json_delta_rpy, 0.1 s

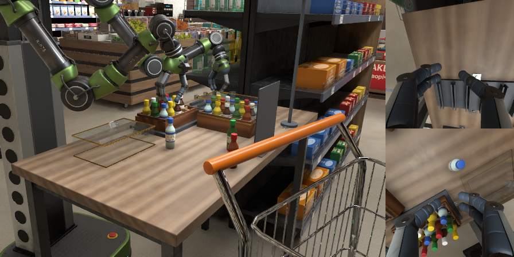R 504 25 994, -9 -14 -99, -55 -82 16, 33, tips 0 -25 145, 12 24 146, -12 25 146. L 483 617 912, -15 5 -99, 93 -34 -16, 32, tips 0 26 145, 12 -24 147, -12 -24 147. Base. Camera 1004 -1033 1283, -35 88 -32, 93 37 3

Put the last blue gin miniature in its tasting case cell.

{"right": {"position": {"x": 8.7, "y": -16.0, "z": -6.3}, "rotation": {"roll": 0.0, "pitch": 0.2, "yaw": -1.8}}}
